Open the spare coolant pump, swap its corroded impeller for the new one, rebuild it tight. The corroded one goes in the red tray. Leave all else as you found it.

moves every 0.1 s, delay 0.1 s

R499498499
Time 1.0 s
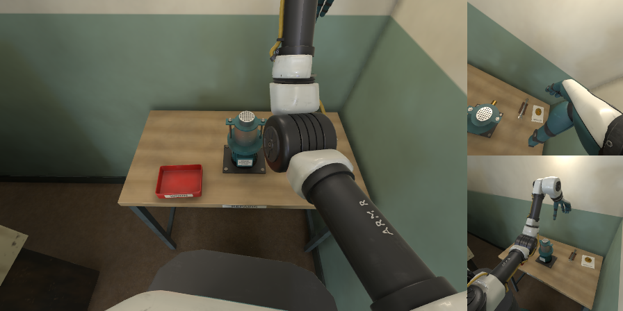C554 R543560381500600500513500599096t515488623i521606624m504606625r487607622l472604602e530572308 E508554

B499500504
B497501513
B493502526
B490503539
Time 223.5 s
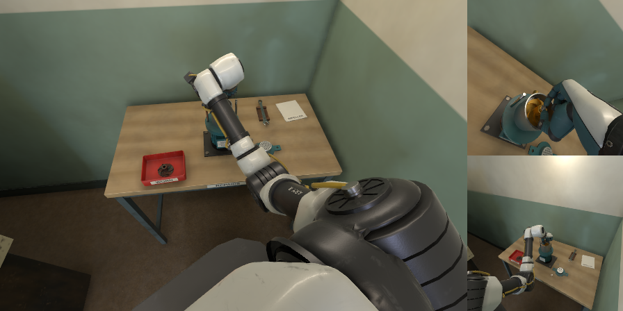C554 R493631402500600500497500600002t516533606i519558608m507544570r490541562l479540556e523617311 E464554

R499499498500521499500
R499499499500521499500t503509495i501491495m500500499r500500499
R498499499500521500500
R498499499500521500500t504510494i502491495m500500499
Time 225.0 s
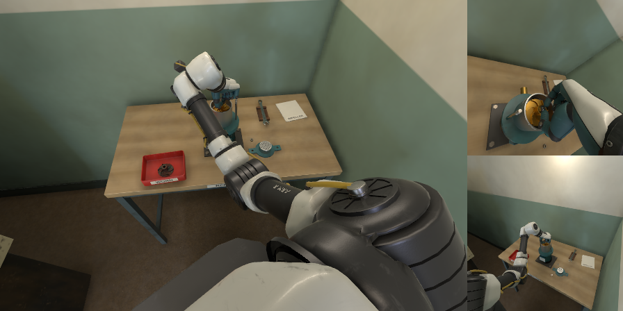C554 R494631401500600500546500589001t516534607i519557608m507544566r490542559l479541554e513614311 E464554

R498499500500499500500t500502499i500498499m500499501r500499500l500500501
R498500500t499498500i499502500l500500501
Rt500496501i499504500r500500501
Rt500491500i498510500m500500501r500500502l501500501
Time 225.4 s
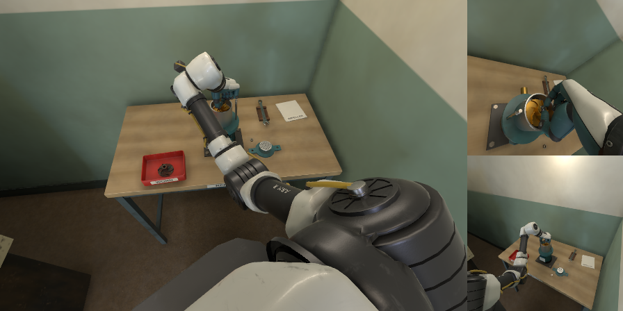C554 R493631401500600500546500589004t515532607i518558608m507543567r490541559l478541554e513614312 E464554

Rt501493500i499509500m500500502l500500502
R500496499t501497500m500500505r500500502
R500492498m500500505r500500502l500500502
R500486498t501501500m500500504r500500502
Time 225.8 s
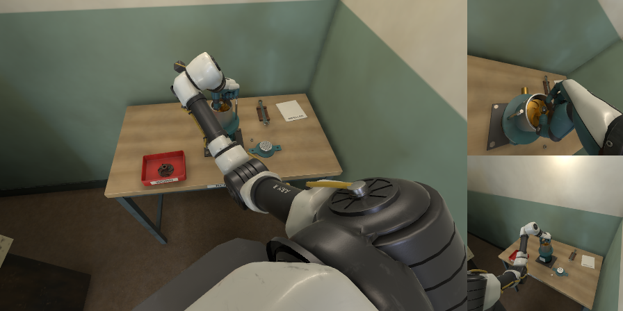C554 R493631401500600500545500589014t516526607i517567608m507543572r490541562l478541556e513614312 E464554

R500481499r500500502l500500502
R500481499r500500502
R499487499r500500502l501500501
Rm499500501
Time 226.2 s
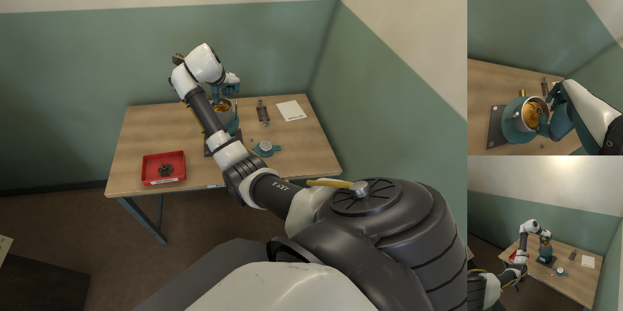C554 R493625401500600500545500589014t517527607i517567608m507543573r490541564l478540558e512612313 E464554

Rr500499501l501499501
Rr500499501
hold
Rt501499503i500502504m500500503
Rt501491511i500512513m500500515
Rt501477517i501526517m499518538
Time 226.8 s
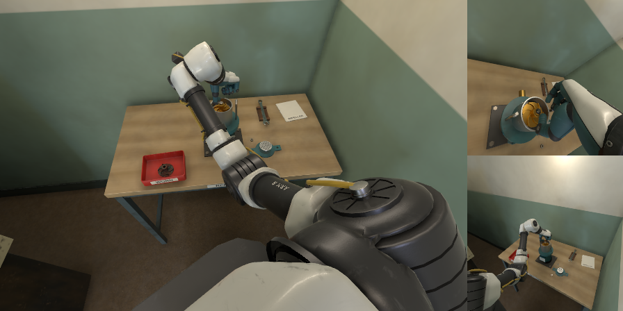C554 R493625401500600500545500589018t518524611i517572614m506542580r490540566l479540559e512612313 E464554

Rt499469513i504531511m500551546
Rt498471505i505521503m501556533
Rt497483500i505509500m502541512
Ri503505499m501520500
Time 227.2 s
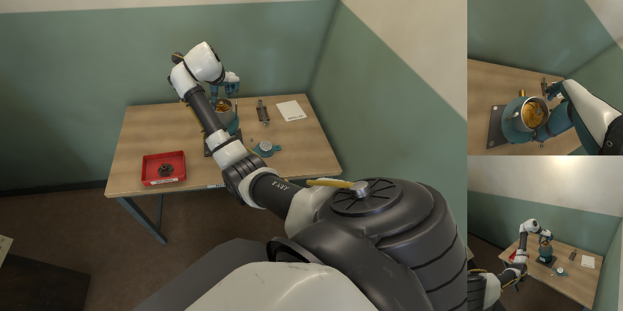C554 R493625401500600500545500589096t516490624i522603625m506598627r490540566l479540559e512612313 E464554

hold
hold
R509497501500498500500t500506501i500497501m500497500
R519496504500496500500t500516501i500488501m500488500
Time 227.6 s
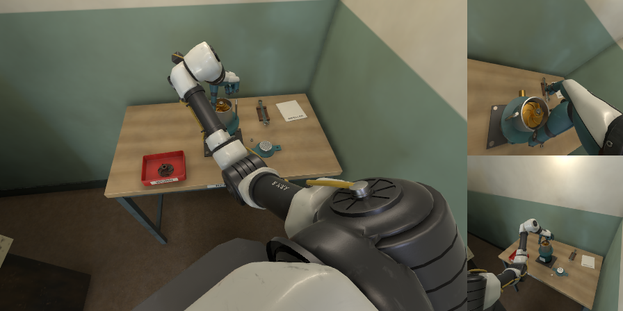C554 R494625401500600500545500590096t515490624i523605624m506605625r490540566l479540559e512612314 E464554

R534497507500492500500i500486501
R544500506500488500500t500507500i500489500m500489500
R551504502501484500500t500503500i500497500m500495500
R551508496501482500500t500502500i500501500m500500499
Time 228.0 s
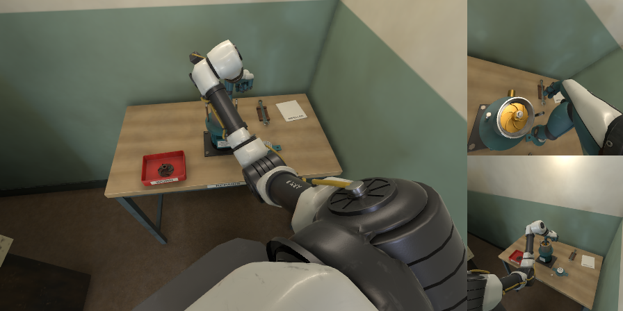C554 R509625404500600500531500595073t515503624i523590626m506591626r490540566l479540559e530615316 E464554

R547513490500481500500t500508500i500499500m500499500
R541516486500480500500t500501500i500497500m500498500
R535522483500480500500t500507500m500495500
R529527481500480500500t500497500m500498500
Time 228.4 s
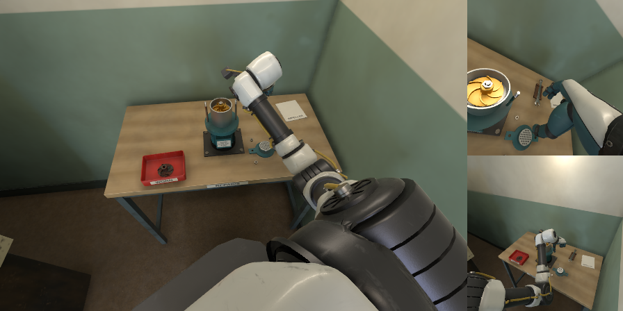C554 R526632400500600500505500600066t515508624i523589626m506589625r490540566l479540559e562615311 E464554

R524534480500480500500
R520538481500481500500
R516545484500481500500
R512549488500482501500
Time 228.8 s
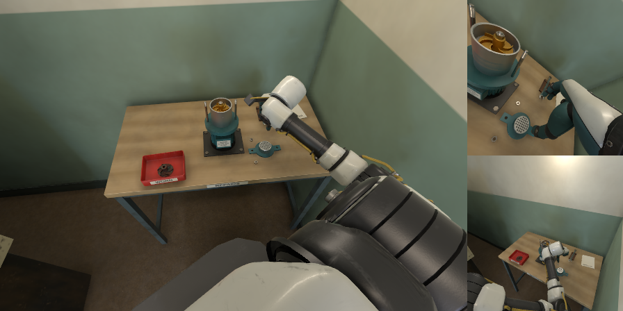C554 R534647394501600500479500598068t515505624i523588626m506588625r490540566l479540559e584607302 E464554

R507547492500485501500
R503540495500489500500
R500530498500494500500
R500521499500497500500
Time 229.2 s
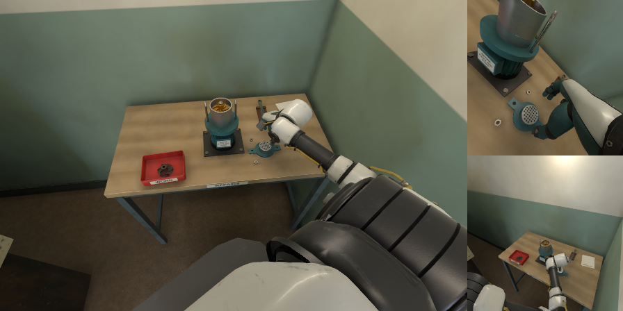C554 R537664391500600500464500593068t515505624i523588626m506588625r490540566l479540559e584611298 E464554

R500510500
hold
hold
hold
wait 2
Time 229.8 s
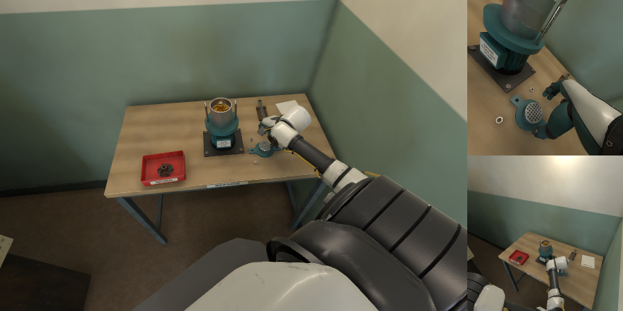C554 R537667391500600500463500593068t515505624i523588626m506588625r490540566l479540559e582612297 E464554

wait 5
R499499500
hold
hold
hold
R498502499500498500500
R498507499500497500500
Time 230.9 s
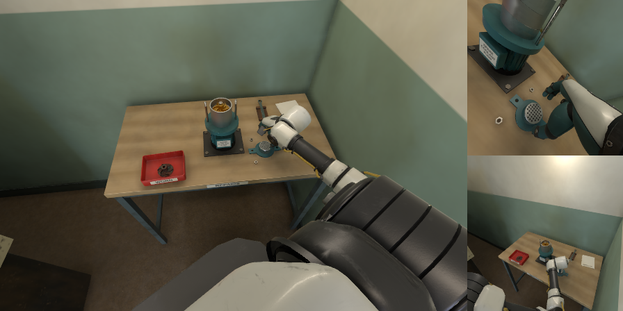C554 R537667392500600500463500593068t515505624i523588626m506588625r490540566l479540559e582612297 E464554

R498514499500497500500
R498520499500498500500
R498520499
R499516499
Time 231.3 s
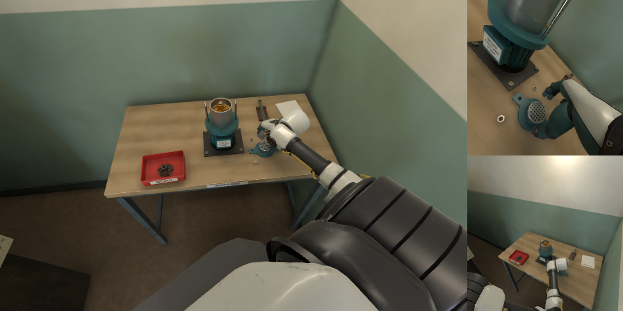C554 R536673391500600500459500591068t515505624i523588626m506588625r490540566l479540559e578616296 E464554

R499510499
R500507499
R500503499
hold
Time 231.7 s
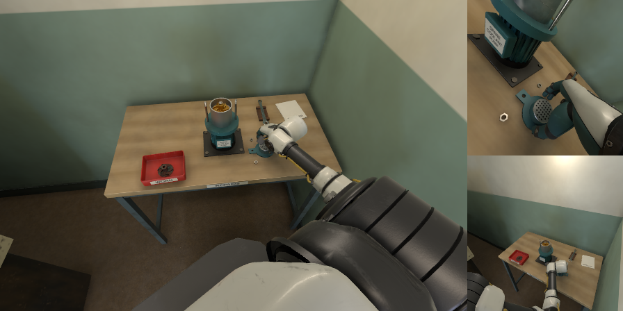C554 R536678391500600500459500591068t515505624i523588626m506588625r490540566l479540559e576617295 E464554

hold
Rt500505500i500497500m500495500
hold
Ri500497500m500495500
Rt500504500i501496500m500495500
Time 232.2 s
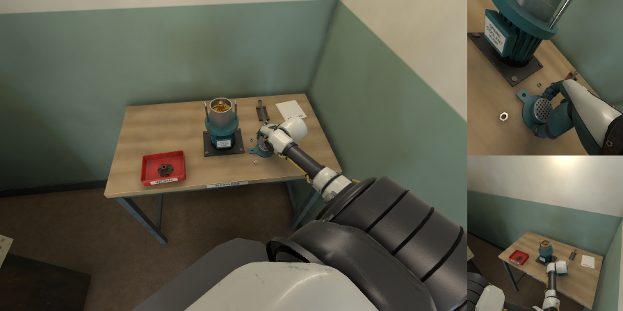C554 R536678391500600500459500591061t515509624i523586626m506584625r490540566l479540559e576617295 E464554

Rt500504500m500495500
Rt500504500i500496500m500495500
Rt500504500i500495500m500495500
Rt500504500i500495500m500495500
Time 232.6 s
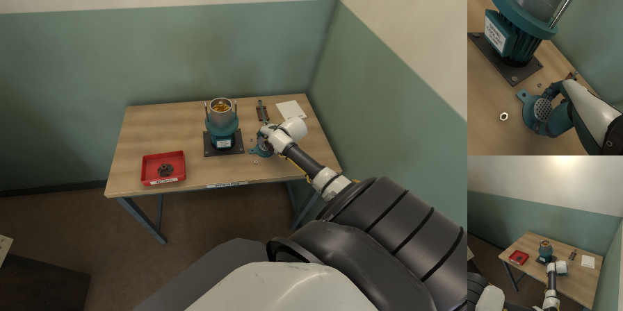C554 R536678391500600500459500591051t515513624i524581626m506578625r490540566l479540559e576617295 E464554

Rt500499500i500495500m500495500
Ri500494500m500500499
Ri500494500m500501500
Rt500504500i500498500m500498500
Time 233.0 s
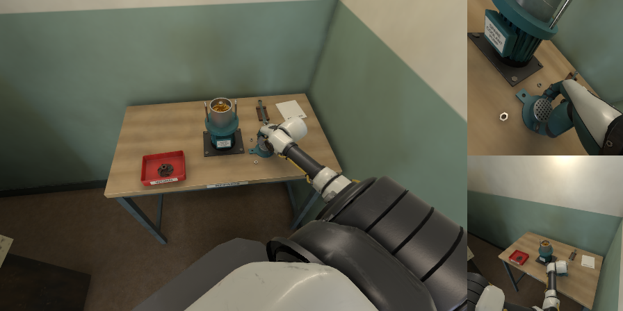C554 R536678391500600500459500591048t515512625i524575626m506576625r490540566l479540559e576617295 E464554

Rt500514499i499496499m500493499r500500498l500500499
Rt501522496i499492498m500490497r500500497l500500497
Rt502524496i499490498m500490497l501500497
Rt502524496i499487498m500488497r500500497
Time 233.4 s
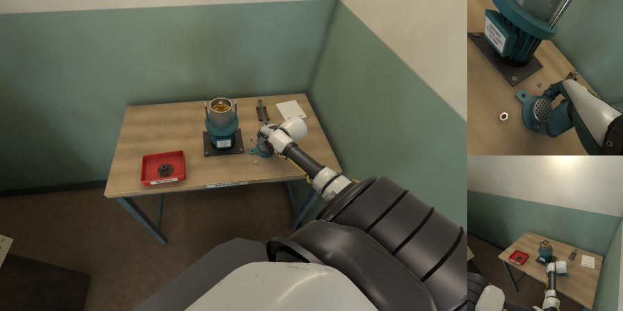C554 R536678391500600500459500591044t515515624i524575626m506574625r490540563l478540557e576617295 E464554

R499498500r500500497l501501498
R499494500l500500498
R499490499t502523495r500500497l500500498
R499483499i498488497l500500498
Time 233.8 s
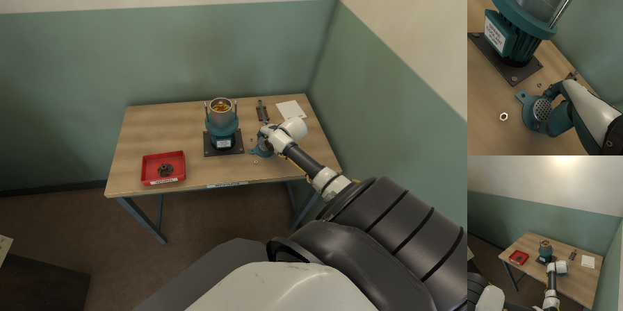C554 R536677391500600500459500591044t515515625i524574626m507573625r490540560l479540555e576617296 E464554

R499478499r500501497l500501498
R498467500
R497457500
R495447500r500501499l500501499
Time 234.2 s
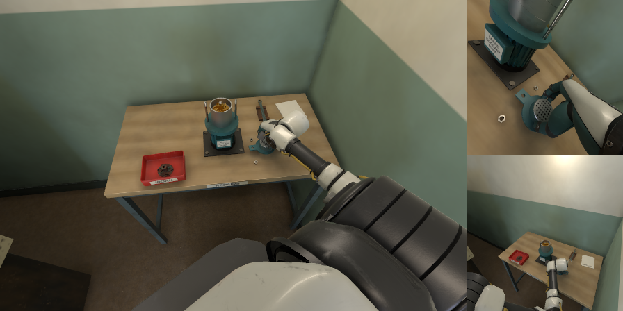C554 R536668391500600500459500591044t515515624i524574625m507573625r490541557l478541552e582612297 E464554

R493442501
R490439502500501500500
R487440502r499501499l500500499
R481441503
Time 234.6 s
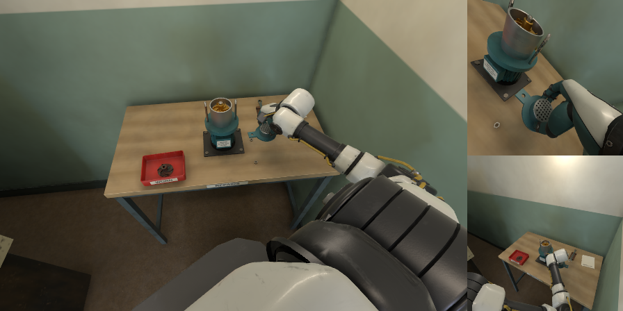C554 R533647392500600501460500592044t515515624i524574625m507573625r490542557l478542551e590599304 E464554

R476444505499501500500
R470447506
R464451508500501500500
R457459510
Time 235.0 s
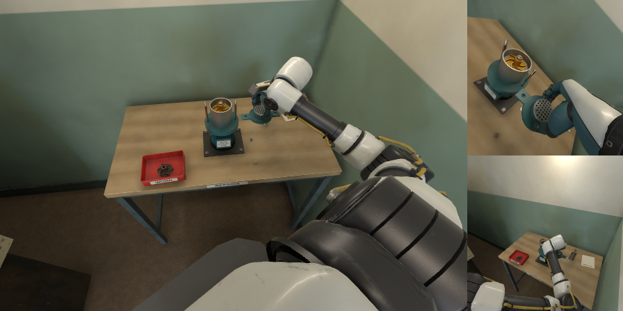C554 R524626394500600500461500592044t515515624i524574625m507573625r490542556l478542551e579602312 E464554

R451466511500501500500
R446476512
R446484511
R451494510
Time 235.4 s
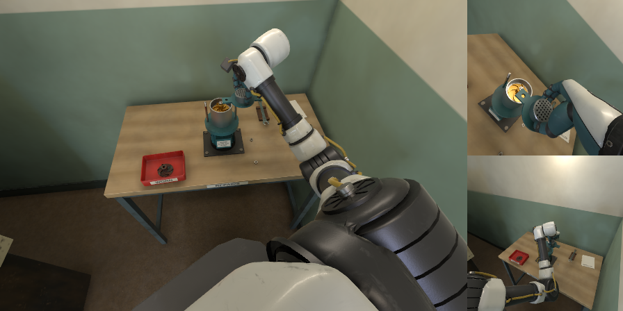C554 R506615398500600500462500593044t515515624i524574625m507573625r490542556l478542551e544611319 E464554

R462502507501501499500
R477509504
R490511501
R498508499
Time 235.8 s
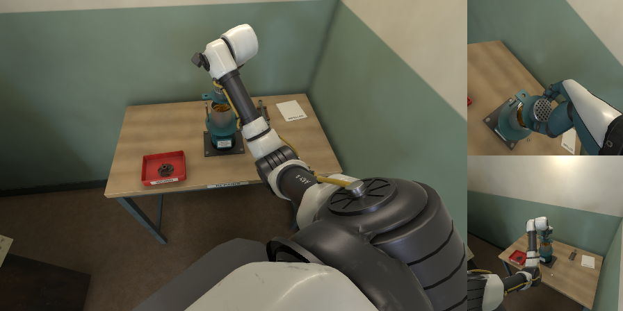C554 R493617401501600500463500593044t515515624i524574625m507573625r490542556l478542551e530612318 E464554

hold
hold
hold
hold
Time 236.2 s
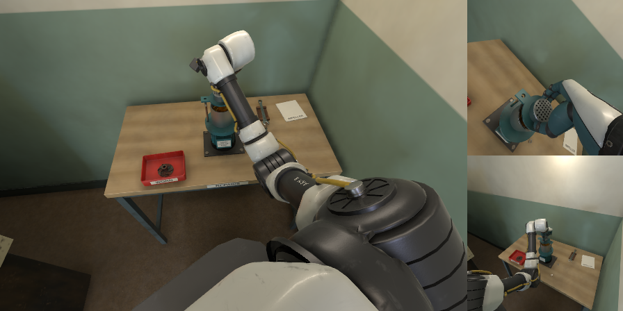C554 R492619401500600500463500593044t515515624i524574625m507573625r490542556l478542551e530613318 E464554

hold
hold
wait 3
Rt503524496r500501500
R500497498
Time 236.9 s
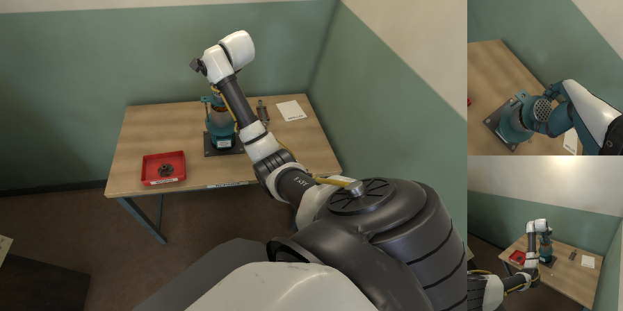C554 R492619401500600500463500593044t515515624i524574625m507573625r490542556l478542551e530613318 E464554

hold
hold
R500500499500501500500
R500502499500502500500
R500506499
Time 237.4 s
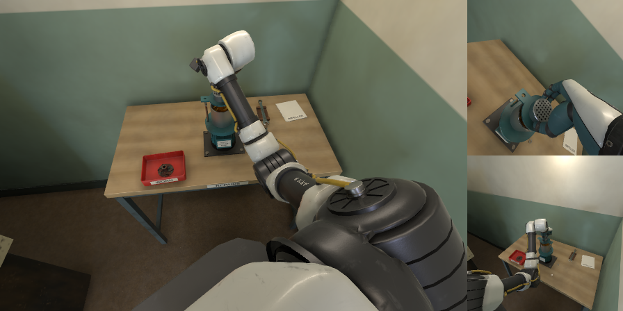C554 R492619402500600500463500593044t516515625i524574625m507573625r490543556l478542551e530613318 E464554

R499507499
R499508498
R500507498
R500507498
